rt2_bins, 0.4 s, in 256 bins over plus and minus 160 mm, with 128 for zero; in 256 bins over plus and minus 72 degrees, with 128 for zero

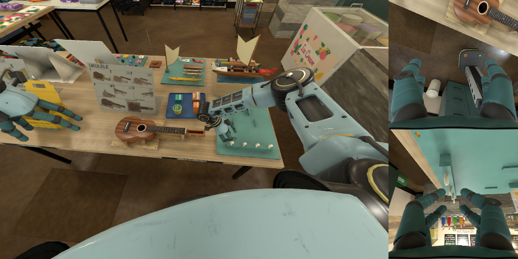R 391 -297 903, -29 -63 -72, 90 -43 1, 26, tips 19 -21 131, 19 21 131, -19 21 131, -19 -21 131. L 421 327 1184, 0 0 -100, 0 -100 0, 112, tips 19 66 131, 19 -66 131, -19 -66 131, -19 66 131. Base. Head -15 58. Camera 117 -21 1498, 51 -14 -85, -26 -97 0

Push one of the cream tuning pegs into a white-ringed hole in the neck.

0 128 128 128 128 128 128 196 128 128 128 128 128 128 128 128 128 128 128 128 128 128 128 128 128 128 0 128 128 128 128 128 128 128 128 128 128 128 128 108 108 128 128 128
